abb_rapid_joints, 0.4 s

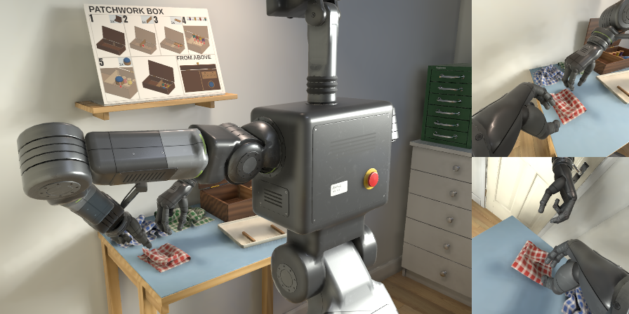R joints 78 4 -94 78 93 -46 -25, 412 168 82, 0 2 -100, -5 100 2, 23, tips 15 28 124, 23 66 126, 6 67 126, -10 40 66, -22 39 60. L joints 15 99 -52 125 -55 5 174, 331 296 112, 0 -58 -82, -100 7 -5, 30, tips 15 -24 124, 24 -70 125, 6 -70 125, -10 -40 66, -21 -39 60. Torso joints 320. Base. Camera -632 683 604, 79 -56 -26, -58 -81 -2
T_ROB_R: MoveAbsJ [77.7,4.0,-94.3,77.7,92.6,-46.1,-24.6], vmax, fine, tool0;
T_ROB_R: g_MoveTo 23.4;
T_ROB_R: Set_thumb [14.9,28.2,124.2];
T_ROB_R: Set_index [23.4,66.4,125.6];
T_ROB_R: Set_middle [5.9,66.8,125.7];
T_ROB_R: Set_ring [-9.7,40.3,65.7];
T_ROB_R: Set_little [-21.5,38.8,59.6];
T_ROB_L: MoveAbsJ [15.1,99.5,-51.8,125.5,-55.1,4.8,173.7], vmax, fine, tool0;
T_ROB_L: g_MoveTo 30.5;
T_ROB_L: Set_thumb [15.1,-24.2,124.3];
T_ROB_L: Set_index [23.6,-69.8,124.9];
T_ROB_L: Set_middle [6.0,-69.6,125.2];
T_ROB_L: Set_ring [-9.8,-40.1,66.0];
T_ROB_L: Set_little [-21.5,-38.8,59.8];
Set_torso [320.0];
Set_base [0.0,0.0,0.0];

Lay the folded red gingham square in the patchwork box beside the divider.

T_ROB_R: MoveAbsJ [74.6,5.2,-94.6,78.0,91.7,-44.0,-26.6], vmax, fine, tool0;
T_ROB_R: g_MoveTo 24.7;
T_ROB_R: Set_thumb [14.7,27.1,124.4];
T_ROB_R: Set_index [23.4,66.6,125.5];
T_ROB_R: Set_middle [5.8,67.2,125.8];
T_ROB_R: Set_ring [-9.7,40.6,65.5];
T_ROB_R: Set_little [-21.0,38.9,59.2];
T_ROB_L: MoveAbsJ [15.2,99.4,-51.9,125.5,-55.1,4.8,173.6], vmax, fine, tool0;
T_ROB_L: g_MoveTo 30.6;
T_ROB_L: Set_thumb [15.4,-24.3,124.3];
T_ROB_L: Set_index [23.7,-69.3,124.9];
T_ROB_L: Set_middle [6.8,-69.6,125.0];
T_ROB_L: Set_ring [-9.8,-40.0,66.0];
T_ROB_L: Set_little [-21.2,-38.8,59.9];
Set_base [0.1,-0.2,0.0];
